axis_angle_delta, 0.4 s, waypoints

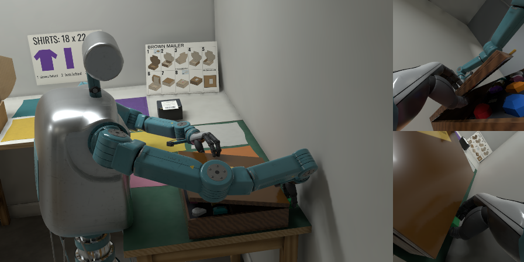R 631 -313 44, 10 -2 -99, 25 97 0, 28, tips 15 25 125, 21 66 126, 4 69 125. L 456 -55 126, 7 -83 -55, -29 51 -81, 31, tips 15 -24 125, 21 -70 126, 4 -70 125. Base. Camera -109 -1435 899, 32 86 -41, 93 -37 -5

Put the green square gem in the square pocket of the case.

right position: 0.0 0.0 3.5; rotation: -0.44 0.90 0.08 0.3; gripper: 1.3; thumb: 0.1 1.2 -0.3; index: 0.0 -0.9 -0.2; middle: 0.0 -0.3 0.0
left position: 0.0 0.0 0.0; rotation: 0.83 0.50 0.24 0.1; gripper: 2.8; thumb: 0.1 -0.3 -0.1; index: 0.0 0.2 0.0; middle: 0.0 0.0 0.0
base: 0.0 0.0 0.0
